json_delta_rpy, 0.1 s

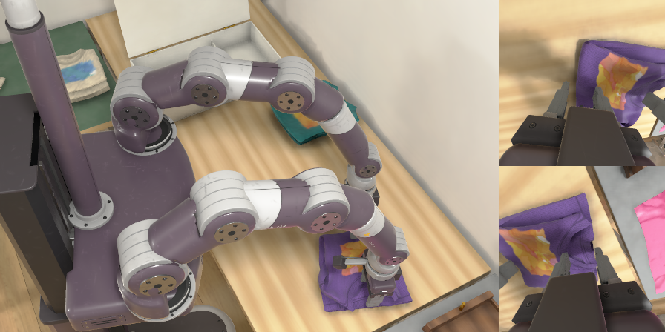R 514 -125 46, 0 8 -100, -6 -99 -8, 49. L 524 52 49, -1 -10 -100, -5 -99 10, 47. Base. Camera 138 -733 1313, 10 62 -78, 99 -16 0

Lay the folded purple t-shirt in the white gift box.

{"right": {"position": {"x": 0.3, "y": -0.1, "z": -4.1}}, "left": {"position": {"x": 0.0, "y": -0.5, "z": -4.4}}}
